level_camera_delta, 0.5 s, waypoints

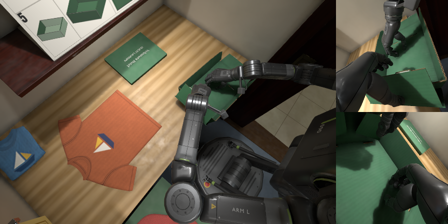R 290 841 466, -3 100 0, -95 -3 31, 27, tips 17 29 122, 20 71 125, 4 71 125, -12 73 122, -28 75 110. L 194 757 344, 3 100 6, -41 7 -91, 83, tips 15 3 124, 21 -96 126, 4 -96 125, -12 -97 122, -27 -96 107. Base. Camera 857, 6 93 36, 100 -6 0

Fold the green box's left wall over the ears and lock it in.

R505516498499500497508t498493502i500500501m500500500r500500500l500501500 L495494498520494491499t500500500i500500500m500500500r499500500l500499500 B500500500
